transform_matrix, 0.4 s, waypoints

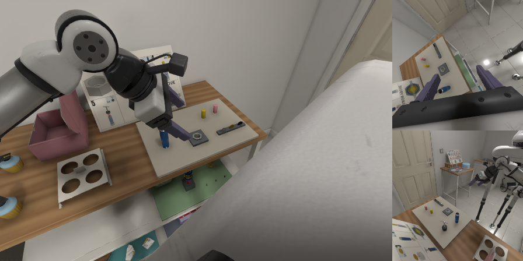R 483 -255 1152, -14 -56 -82, -82 53 -23, 86. Camera 230 -57 1412, 53 -51 -68, -69 -72 0
matrix: -0.560 -0.817 -0.135 0.483 -0.639 0.530 -0.557 -0.255 0.527 -0.226 -0.819 1.152; gripper: 0.086

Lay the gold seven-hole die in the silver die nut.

matrix: -0.193 -0.963 0.187 0.482 -0.858 0.073 -0.508 -0.344 0.475 -0.259 -0.841 1.098; gripper: 0.037
